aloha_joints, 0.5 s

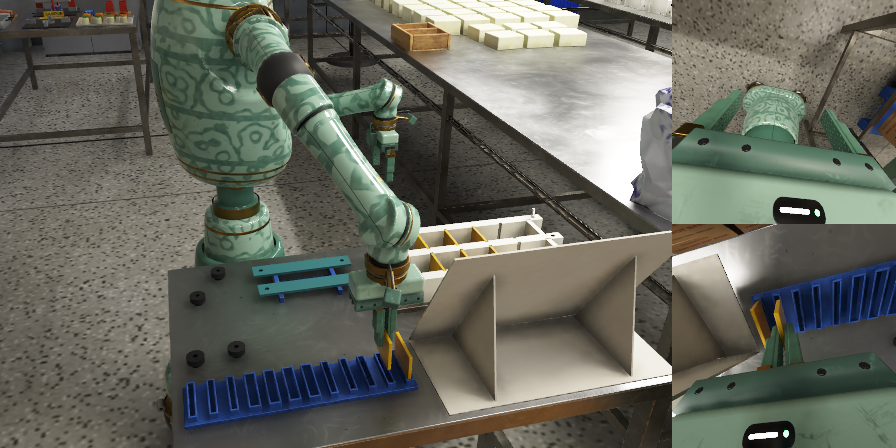R joints 36 96 -86 55 -63 59 18, 168 -766 887, 0 -1 -100, -100 -1 0, 5. L joints 28 -6 -38 87 62 -138 93, 412 13 836, 0 0 -100, 0 -100 0, 110. Torso joints 379. Base. Camera -110 -1563 1545, 21 86 -47, 97 -24 1
[0.485, -0.103, -0.660, 1.513, 1.091, -2.414, 1.624, 1.00, 0.620, 1.667, -1.501, 0.964, -1.093, 1.034, 0.308, 0.04, 0.379, 0.000, 0.000, 0.000]

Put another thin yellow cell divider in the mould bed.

[0.485, -0.105, -0.657, 1.516, 1.094, -2.422, 1.628, 1.00, 0.612, 1.884, -1.338, 1.402, -1.337, 1.032, 0.658, 0.00, 0.377, 0.000, 0.000, 0.000]
